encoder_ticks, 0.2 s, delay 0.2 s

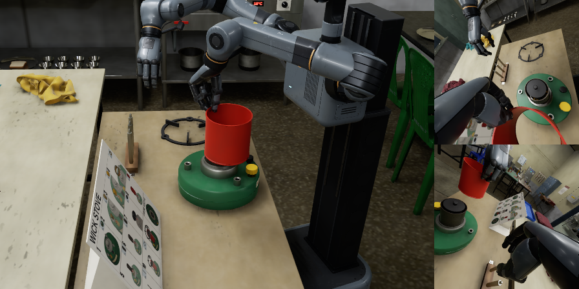R joints 97 76 -78 101 120 -60 -16, 596 -149 306, -2 -1 -100, 50 87 -1, 33, tips 17 22 123, 26 72 125, 6 72 125, -13 40 67. L joints 110 77 -83 111 121 -74 -9, 513 139 337, -11 26 -96, -41 87 28, 0, tips 16 -40 123, 24 -54 125, 6 -54 124, -13 -42 57. Torso joints 575. Camera 1021 1336 976, -35 -79 -51, -92 38 4
3155,2915,1156,3202,3412,1371,1864,33,17,22,123,26,72,125,6,72,125,-13,40,67,3299,2927,1108,3311,3427,1202,1950,0,16,-40,123,24,-54,125,6,-54,124,-13,-42,57,575

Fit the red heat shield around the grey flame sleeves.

3155,2916,1156,3203,3412,1372,1865,33,17,22,123,25,72,125,6,72,125,-13,40,67,3382,2789,1129,3287,3432,1202,2144,0,21,-69,110,23,-39,118,6,-42,118,-13,-41,58,576
